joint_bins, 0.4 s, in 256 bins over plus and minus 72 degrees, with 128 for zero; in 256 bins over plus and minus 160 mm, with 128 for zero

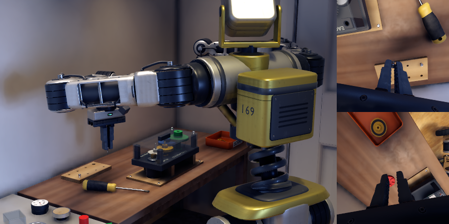R joints 92 36 -90 73 -89 92 -51, 544 -218 181, 1 0 -100, -100 1 -1, 16. L joints 79 43 -86 93 -98 88 53, 477 199 107, 0 0 -100, -5 100 0, 8. Torso joints 378. Base. Camera -969 861 600, 83 -51 -24, -52 -85 0

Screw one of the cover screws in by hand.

126 130 129 151 127 128 64 36 131 122 135 141 131 139 227 0 128 128 128 128
